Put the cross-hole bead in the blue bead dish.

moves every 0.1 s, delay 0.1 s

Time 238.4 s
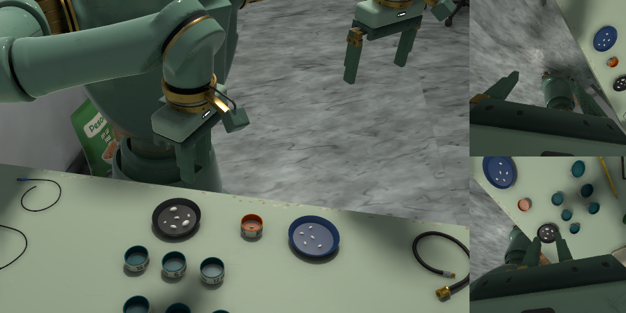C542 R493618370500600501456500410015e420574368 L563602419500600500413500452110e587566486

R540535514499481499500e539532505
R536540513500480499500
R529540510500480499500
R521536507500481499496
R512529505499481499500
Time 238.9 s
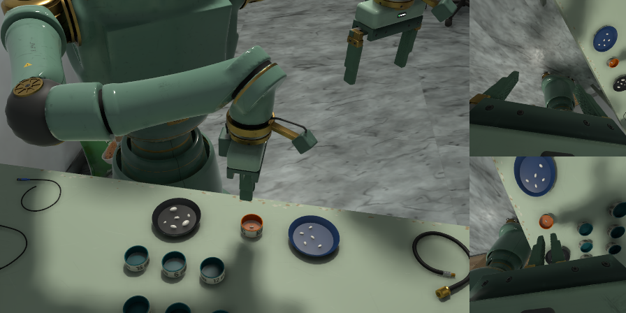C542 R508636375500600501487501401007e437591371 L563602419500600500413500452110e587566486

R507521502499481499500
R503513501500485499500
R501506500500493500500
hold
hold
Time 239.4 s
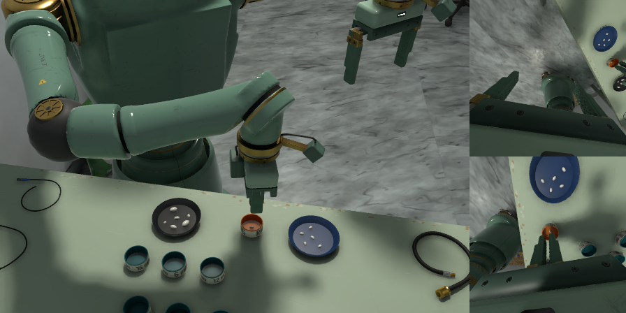C542 R510642375500600500507500400007e439597373 L563602419500600500413500452110e587566486

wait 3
R499498501
hold
hold
R499501500
R497505499500499500500
R495510497500498500500
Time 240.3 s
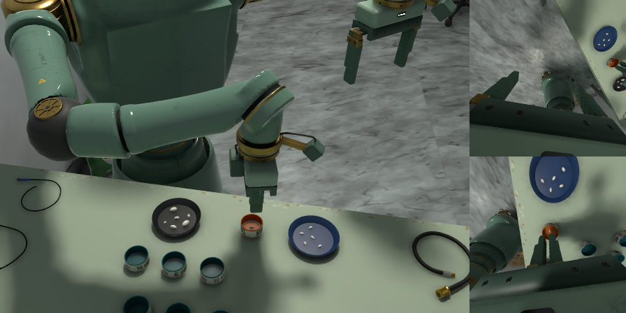C542 R510642375500600500507500400007e438597372 L563602419499600500413500452110e587566486

R496514497500497500500
R497515499
R499514500
R499514501e499514502
R500512501
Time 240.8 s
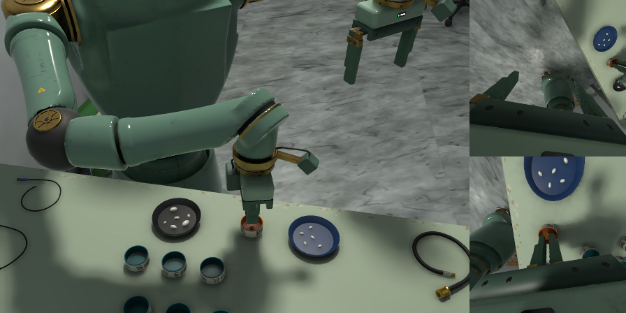C542 R508650374500600500510500400007e437603373 L563602419499600500413500452110e587566486

R500511501
R500507501
R499504501
R500502500
hold
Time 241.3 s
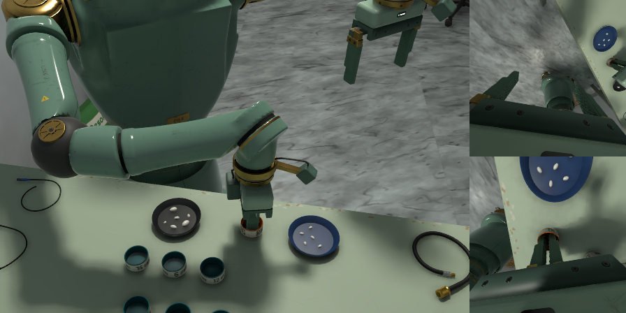C542 R508654374500600500510500400007e437606373 L563602419500600500413500452110e587566486

hold
R499499500500499500497
hold
hold
R500499501
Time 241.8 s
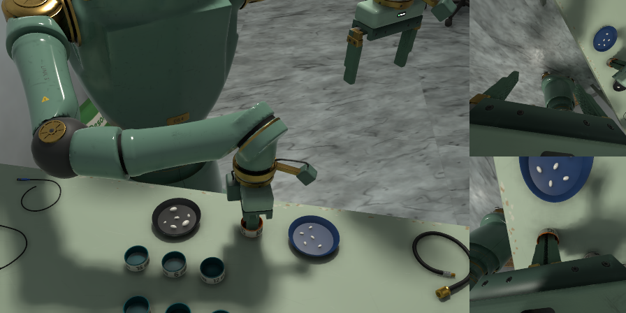C542 R508654374500600500510500401004e437606373 L563602419499600500413500452110e587566486

hold
hold
R499499500500500500508
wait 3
R500500501500500499508
hold
hold
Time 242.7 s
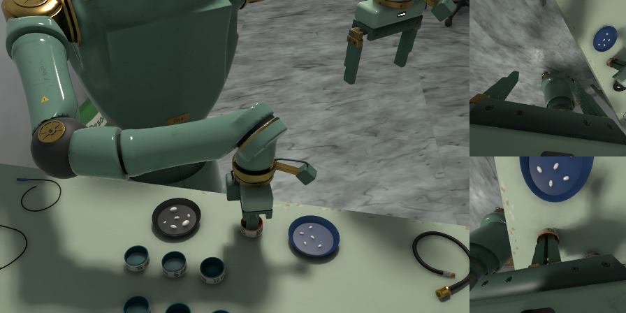C542 R508654374500600500510500401004e436607373 L563602419499600500413500452110e587566486

hold
R500495500
R500490500
R500485500
R501484500
R508484500500500499500
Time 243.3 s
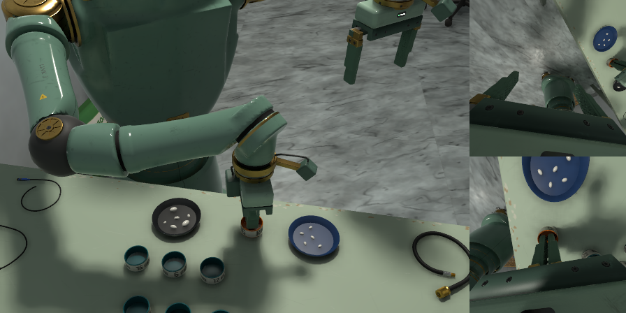C542 R508650374501600500511500401004e437603373 L563602419500600500413500452110e587566486

R518485498500500498500
R533488495499500497500
R546492493499500496500
R552498493499500496500
R552502493499501495500
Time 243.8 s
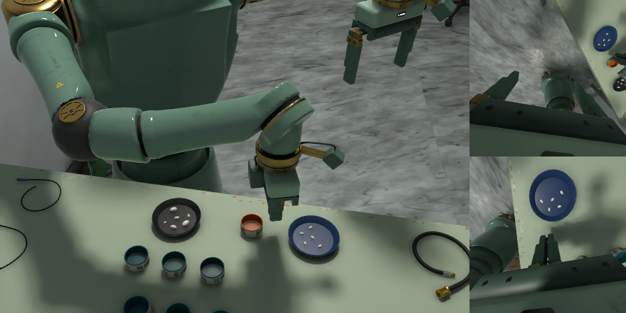C542 R523645372504600501511501401004e453599381 L563602419500600500413500451110e587566486

R541506494498501495500
R529508495498500495500
R515506497
hold
hold
